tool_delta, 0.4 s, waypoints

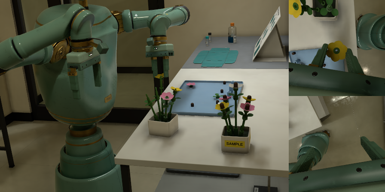R -202 374 1184, 0 100 0, -42 0 -91, 110. L 30 470 1606, -2 97 -25, -79 14 60, 44. Base. Camera 1457, -3 33 94, 100 8 0

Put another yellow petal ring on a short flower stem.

R500500500500500500500 L660460506511490486490 B500500500
